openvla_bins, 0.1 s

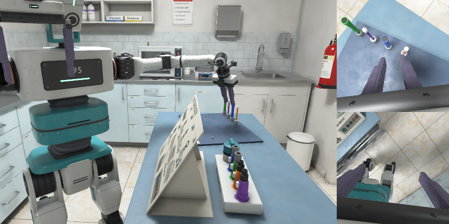R -311 -93 592, -1 95 30, -78 18 -59, 128. L 343 -60 1360, 30 79 53, 66 23 -71, 33. Base. Camera 495, 1 -95 -30

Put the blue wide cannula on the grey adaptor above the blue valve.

128 128 128 128 128 128 255 131 129 136 129 133 128 65 128 128 128
